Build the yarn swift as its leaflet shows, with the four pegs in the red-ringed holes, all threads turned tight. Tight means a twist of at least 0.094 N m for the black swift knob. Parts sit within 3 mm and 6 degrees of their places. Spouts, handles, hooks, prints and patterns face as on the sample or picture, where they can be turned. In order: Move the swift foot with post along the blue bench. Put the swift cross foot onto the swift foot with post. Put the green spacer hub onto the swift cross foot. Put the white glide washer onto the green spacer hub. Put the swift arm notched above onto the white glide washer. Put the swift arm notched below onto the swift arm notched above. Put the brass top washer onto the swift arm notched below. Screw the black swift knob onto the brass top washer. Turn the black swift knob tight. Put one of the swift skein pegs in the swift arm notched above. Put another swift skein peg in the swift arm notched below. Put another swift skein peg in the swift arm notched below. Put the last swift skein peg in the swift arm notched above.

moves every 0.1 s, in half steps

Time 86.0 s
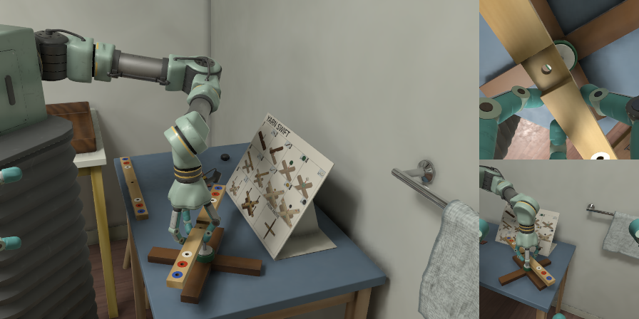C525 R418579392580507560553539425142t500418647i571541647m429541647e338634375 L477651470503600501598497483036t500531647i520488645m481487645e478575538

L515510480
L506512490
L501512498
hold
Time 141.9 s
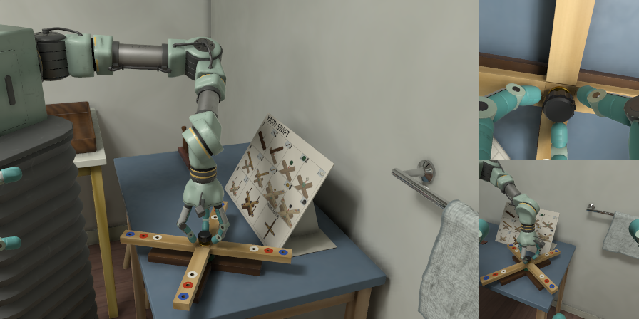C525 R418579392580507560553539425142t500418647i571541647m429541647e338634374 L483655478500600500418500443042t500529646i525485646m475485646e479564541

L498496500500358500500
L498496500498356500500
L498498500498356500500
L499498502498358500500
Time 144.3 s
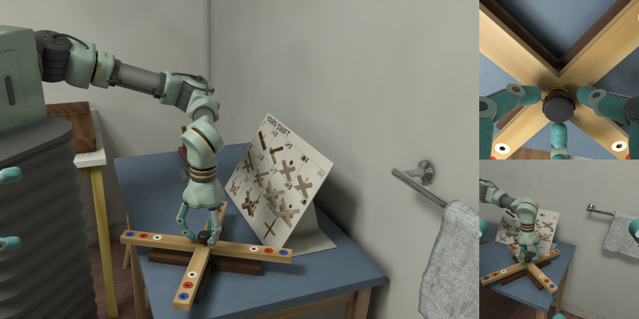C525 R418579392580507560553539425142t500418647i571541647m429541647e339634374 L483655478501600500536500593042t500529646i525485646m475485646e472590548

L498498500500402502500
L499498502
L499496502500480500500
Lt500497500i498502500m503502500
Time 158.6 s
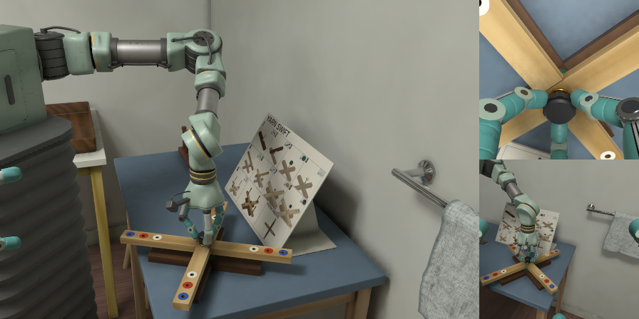C525 R418579392580507560553539425142t500418647i571541647m429541647e338634375 L483656478501600500404501528026t500521646i518489645m481489646e479559537

L499506502500546502500
L499506502500582500500
L497506503500580500500
L497506503500550500500
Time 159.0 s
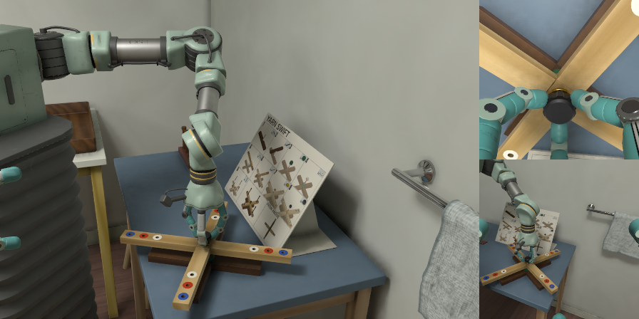C525 R418579392580507560553539425142t500418647i571541647m429541647e338634375 L483656478501600500419501559026t500521646i518490645m481489646e479557536

hold
hold
hold
hold
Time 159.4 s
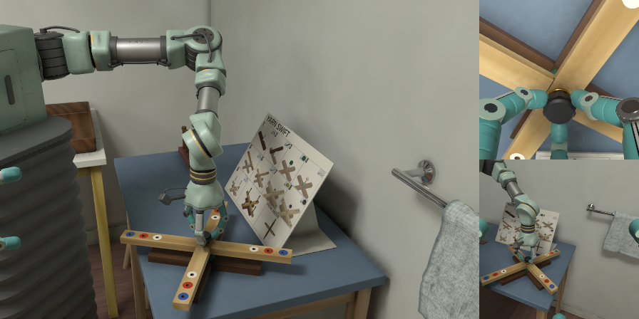C525 R418579392580507560553539425142t500418647i571541647m429541647e338634375 L483656478500600500423500564026t500521646i518490645m481489646e479557536

L499506502500546500500
L499506502500582500500
L499506502502580500500
L499506502502550500500
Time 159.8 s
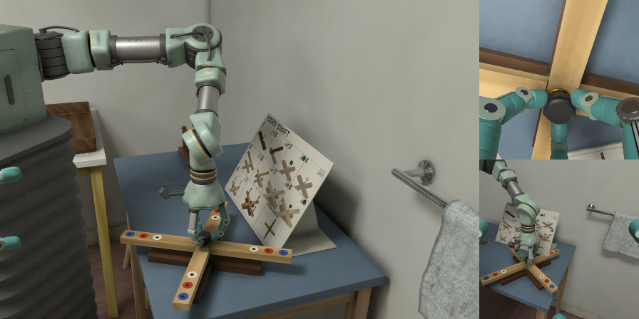C525 R418579392580507560553539425142t500418647i571541647m429541647e338634375 L483656478500600500449500586026t500521646i518490645m482489646e479555535

hold
hold
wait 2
L497502503
L497496503t500484493i483512490m519513489
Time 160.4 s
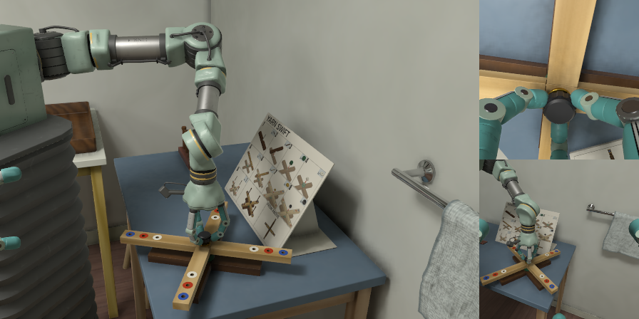C525 R418579392580507560553539425142t500418647i571541647m429541647e338634375 L483656478500600500454500589026t500521646i518490645m482489646e480555534

Lt500494498i494504497m507505497
Lt500501500i501500500m499500500
Lt500502500i502499500m498499500
Lt500503500i502499500m498499500
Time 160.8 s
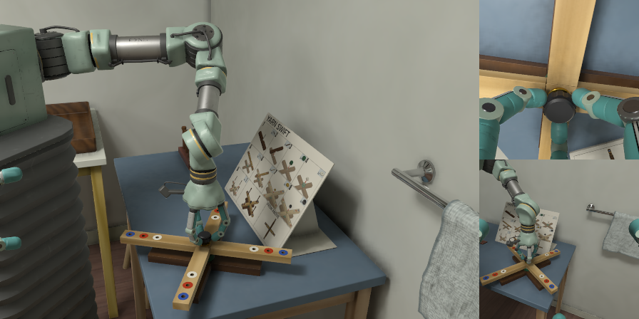C525 R418579391580507560553539425142t500418647i571541647m429541647e338634375 L483655478500600500454500589031t500524646i520488646m480488646e480554534

Lt500504500i503498500m497498500
Lt500503500
Li502499500
Lt500501500i502499500m498499500
Lt500501500i502499500
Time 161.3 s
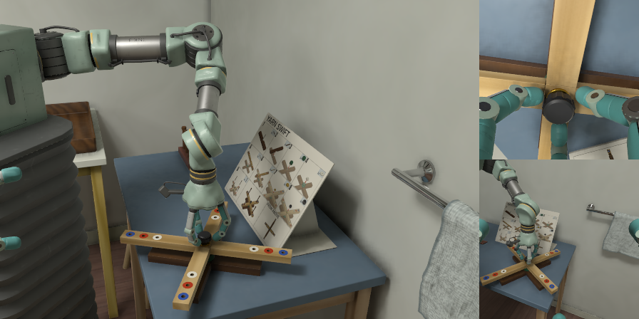C525 R418579392580507560553539425142t500418647i571541647m429541647e338634375 L483656478500600500454500589039t500528646i523486646m476486646e479554535

L498496500t500501500i502499501
L498494500t500501500
L498494500500494500500
L498494500498460500500
L498496500498420500500
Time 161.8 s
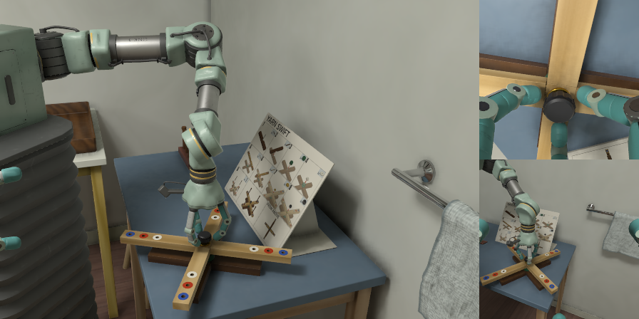C525 R418579392580507560553539425142t500418647i571541647m429541647e338634375 L483655478500600500449500586041t500529646i525485647m475486646e479554535

L499498502498388500500
L499498502500374500500
L499498502500370500500
L499498502500370500500
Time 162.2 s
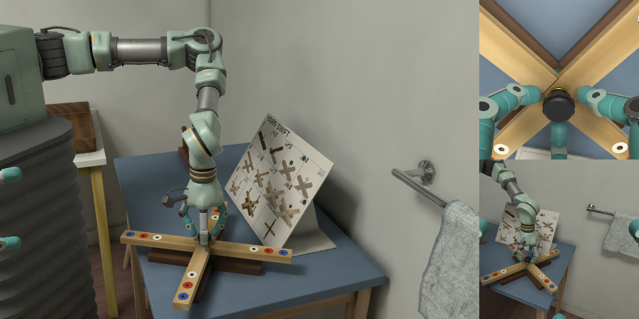C525 R418579392580507560553539425142t500418647i571541647m429541647e338634375 L483655478500600500407500537041t500529646i525485647m475486646e479558537

L498498500498370500500
L498498500498370500500e499520511
L499498502498368500500
L499498502500368500500
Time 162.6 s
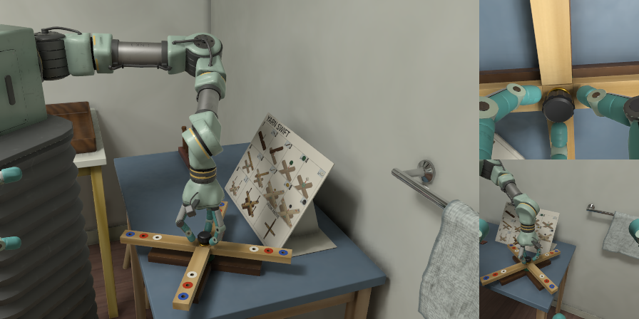C525 R418579392580507560553539425142t500418647i571541647m429541647e338634375 L483655478500600500407500464041t500529646i525485647m475486646e479562540

L498496500500368500500
L498496500500370500500
L499498502498370500500
L500498502498376500500
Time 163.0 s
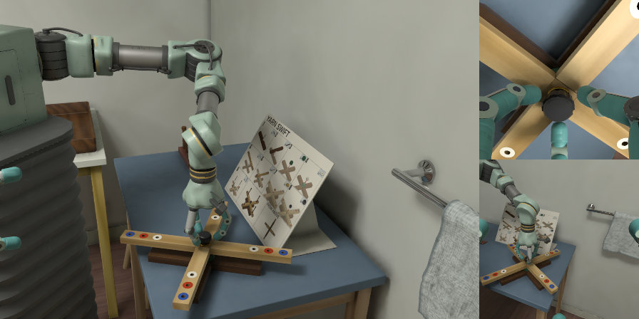C525 R418579392580507560553539425142t500418647i571541647m429541647e338634375 L483655478500600500455500411041t500529646i525485647m475486646e478566542

L499498502498410500500
L498498500500450500500
hold
L498498500t500496500i496502500m503502500
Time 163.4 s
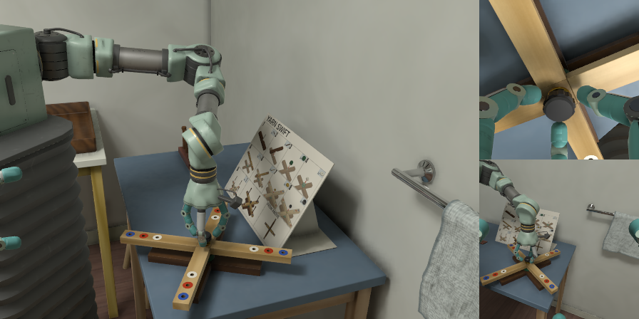C525 R418579392580507560553539425142t500418647i571541647m429541647e338634375 L483655478500600500493500400041t500529646i525485647m475486646e478569543

Lt500489500i490506500m509505500
Lt500495499i493504498m507504498
Lt500499500i498502500m502501500
Lt500494498i492505496m507504497
Lt500485494i482510491m517510492
Lt500478490i473515484m526515485
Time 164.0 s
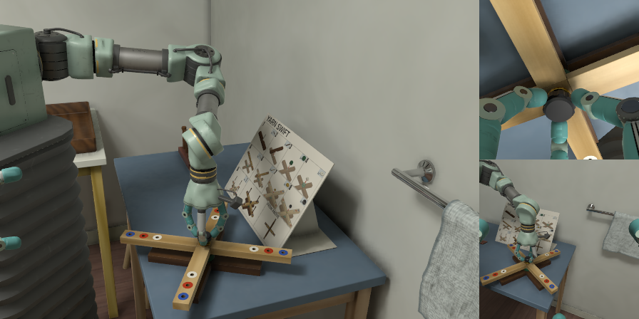C525 R418579392580507560553539425142t500418647i571541647m429541647e338634375 L483655478500600500493500400027t500521646i518489646m482490646e478569543

Lt500479489i473516483m526515484
Lm525514484
hold
Li474516483
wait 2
L499502502
L499508502500506500500
L498510500500544500500
L499508502500580500500
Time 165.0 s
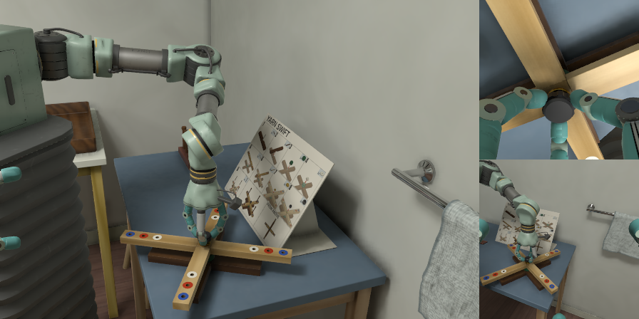C525 R418579392580507560553539425142t500418647i571541647m429541647e338634375 L483656478500600500488500401026t500521646i518488646m482490646e478569543

L499508502500576500500
L499508502500548500500
Lt500480490i475517484
hold
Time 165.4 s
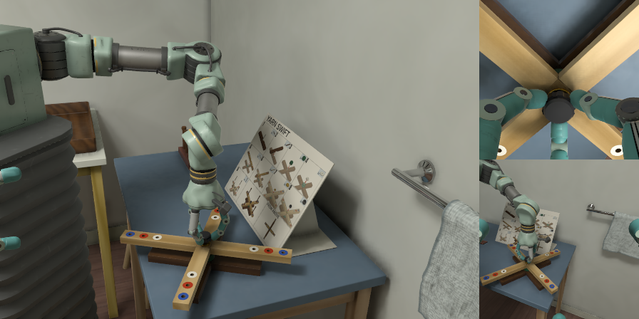C525 R418579392580507560553539425142t500418647i571541647m429541647e338634375 L483656478500600500456500410026t500521646i518488646m482490646e478567542

hold
hold
L499508502500546500500
L499508502502584500500
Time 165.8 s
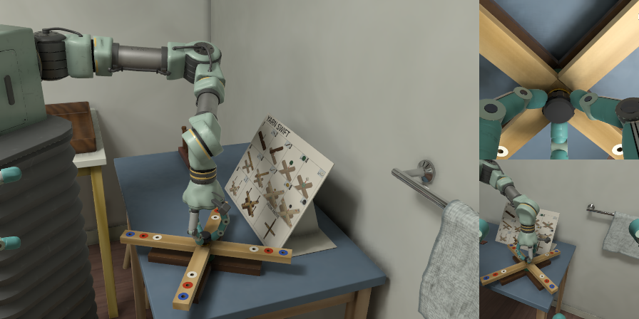C525 R418579392580507560553539425142t500418647i571541647m429541647e338634375 L483656478500600500452500413026t500521646i518488646m482490646e478567542

L499508502502582500500
hold
hold
hold
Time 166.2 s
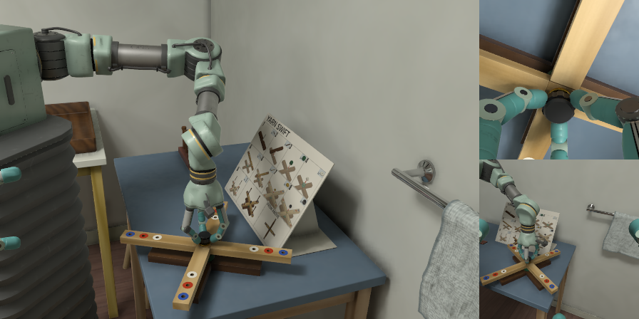C525 R418579392580507560553539425142t500418647i571541647m429541647e338634375 L483656478501600500425500434026t500521646i518489646m482490646e479564540

Li476518484
L499508502500502500500
hold
L499508502500512500500
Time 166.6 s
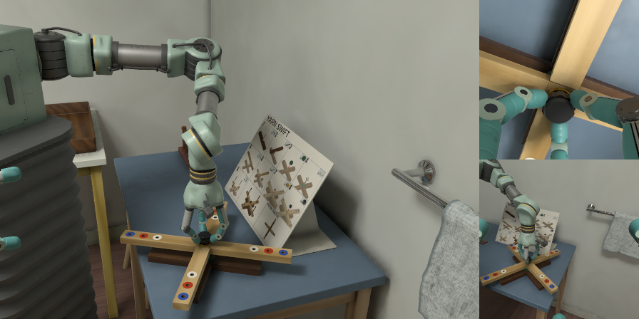C525 R418579392580507560553539425142t500418647i571541647m429541647e338634374 L483656478501600500424500435026t500521646i518489646m482489646e479564540

L499508502500530500500
L498508500500536500500
L498508500500528500500
hold
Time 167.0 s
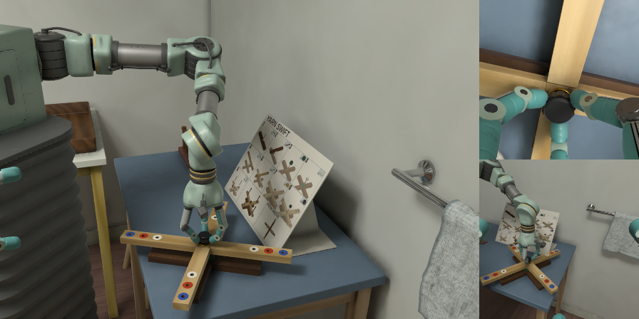C525 R418579392580507560553539425142t500418647i571541647m429541647e338634374 L483656478501600500415500448026t500521646i518489646m482489646e479564540

hold
hold
hold
L498508500500520500500
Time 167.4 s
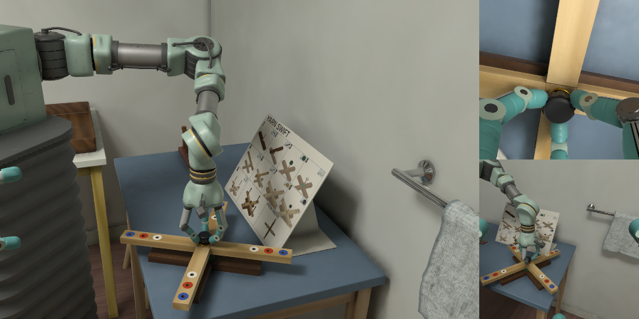C525 R418579392580507560553539425142t500418647i571541647m429541647e338634374 L483656478501600500414500449026t500521646i518489646m482489646e479563540

L498508500500536500500
L498508500500536500500
hold
hold
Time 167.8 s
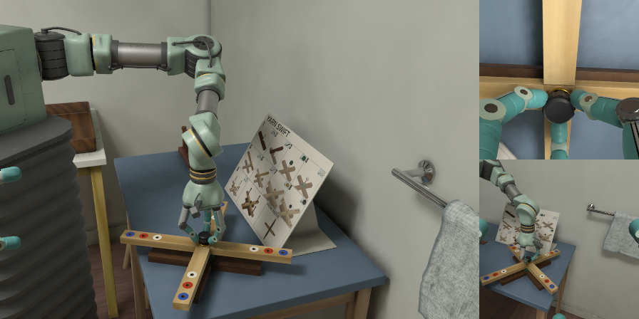C525 R418579392580507560553539425142t500418647i571541647m429541647e338634374 L483656478501600500407500464026t500521646i518489646m482489646e479563540

hold
hold
L498508500502546500500
L498508500502584500500
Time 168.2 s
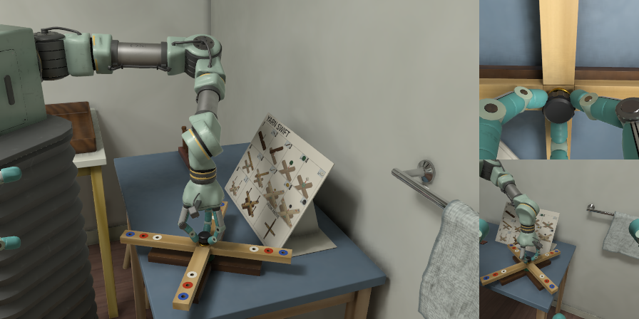C525 R418579392580507560553539425142t500418647i571541647m429541647e338634374 L483656478501600500405500469026t500521646i518489646m482489646e479562539

L498508500502582500500
hold
hold
hold
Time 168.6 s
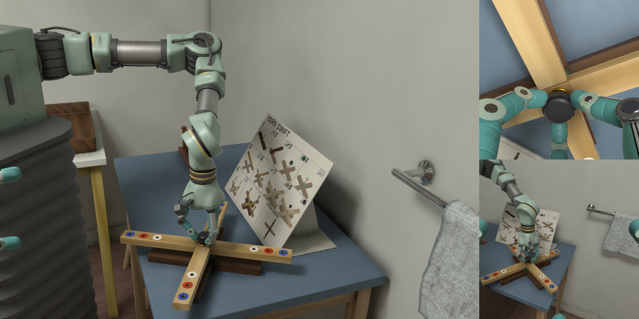C525 R418579392580507560553539425142t500418647i571541647m429541647e338634374 L483656478501600500400501504026t500521646i518489646m482490646e479560538

hold
hold
L498508500500546500500
L498508500500584500500
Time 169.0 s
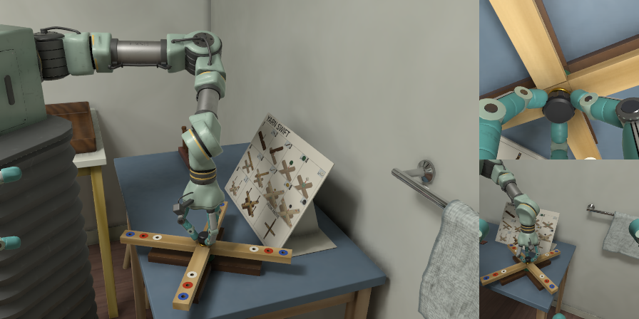C525 R418579392580507560553539425142t500418647i571541647m429541647e338634374 L483656478501600500400501509026t500521646i518489646m482490646e479560538

L498508500500582500500i476519484m525514485
hold
hold
L498508500500508500500
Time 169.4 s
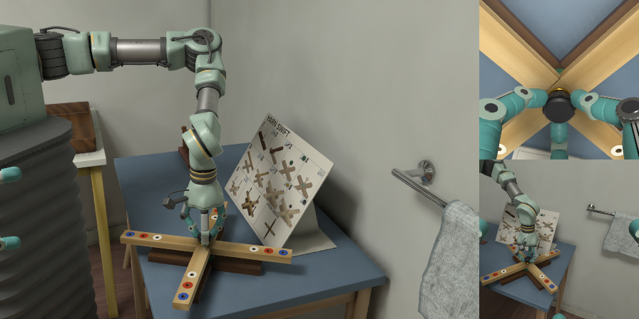C525 R418579392580507560553539425142t500418647i571541647m429541647e338634374 L483656478500600500410500543026t500521646i518490646m482490646e479558537

hold
hold
hold
L496508501500520500500
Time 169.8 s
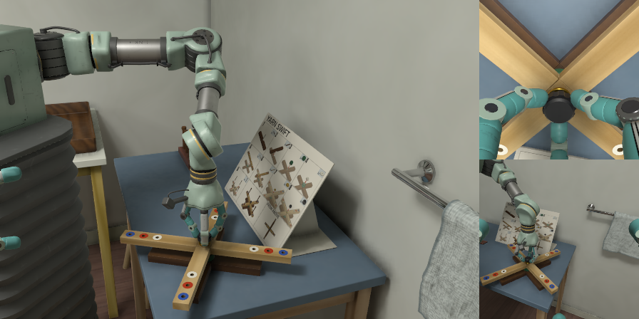C525 R418579392580507560553539425142t500418647i571541647m429541647e338634374 L483656478500600500410500544026t500521646i518490646m482490646e479558537

L496508501500536500500
L496508501500534500500
L496508501500522500500
hold
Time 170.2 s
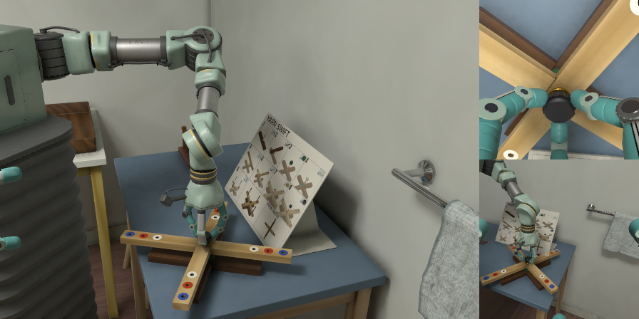C525 R418579392580507560553539425142t500418647i571541647m429541647e338634374 L483656478500600500418500557026t500521646i519490646m482490646e479557536

hold
hold
L496508501500546500500
L496508501502582500500
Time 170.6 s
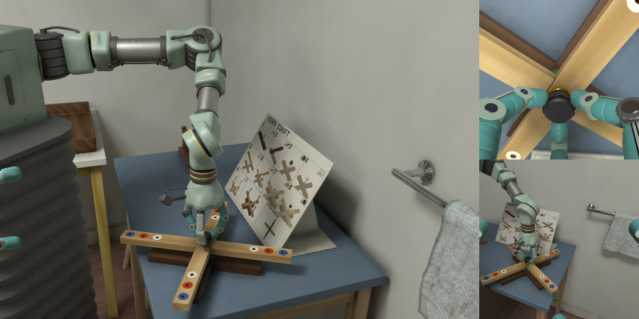C525 R418579392580507560553539425142t500418647i571541647m429541647e338634374 L483656478500600500422501562026t500521646i519490646m482490646e479557536

L496508501502580500500
L496508501500550500500
L496508501500522500500
hold
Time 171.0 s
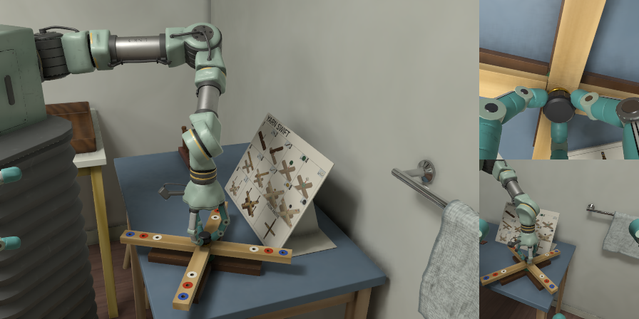C525 R418579392580507560553539425142t500418647i571541647m429541647e338634374 L483656478500600500448500585026t500521646i519490646m482490646e479555535

hold
hold
L496502501
L497496503t500484493i481514489m519511490
Lt500494498i493505497m507504497
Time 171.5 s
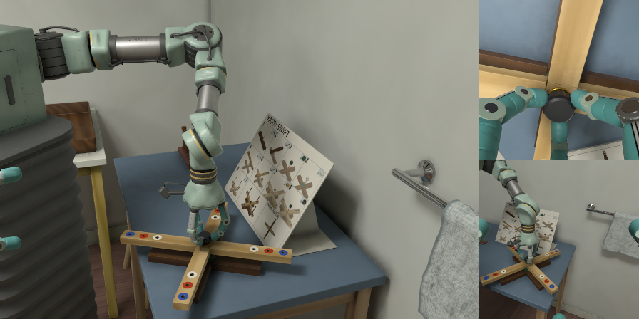C525 R418579392580507560553539425142t500418647i571541647m429541647e338634374 L483655478500600500449500586027t500522646i519490646m482490646e479555535

L496496501t500501500i501500500m499500500
Lt500502500i501499500m498499500
Lt500503500i502499500m498499500
Lt500504500i503499500m497498500
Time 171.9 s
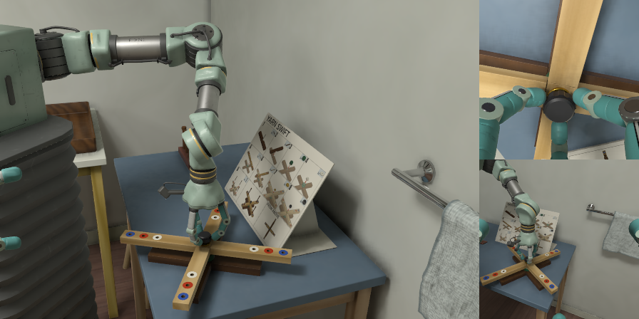C525 R418579392580507560553539425142t500418647i571541647m429541647e338634374 L483655478500600500449500586033t500525646i521488647m479488646e479554535

Lt500505500i505498500m496497500
Lt500503500
Li502498500
Li501499500
hold
L499496502t500501500
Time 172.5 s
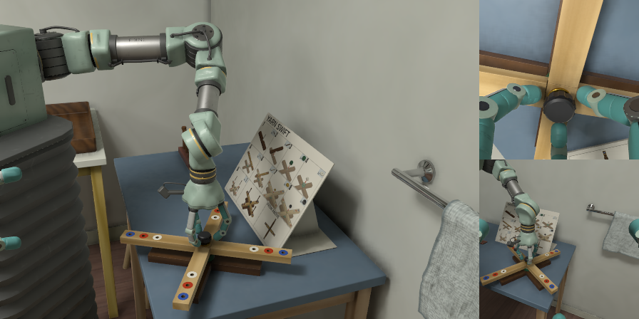C525 R418579392580507560553539425142t500418647i571541647m429541647e338634374 L483655478500600500449500586042t500529646i525486647m475485646e479554535

L499496502500492500500
L499496502500458500500
L499496502500420500500
L499498502498390500500
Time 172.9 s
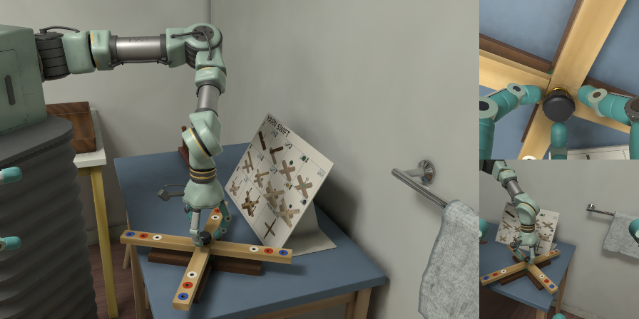C525 R418579392580507560553539425142t500418647i571541647m429541647e338634375 L483655478500600500428500569042t500529646i525486647m475485646e479555535

L499498502498376500500e500520506
L498498500498370500500
L498498500500368500500
L498496500500368500500
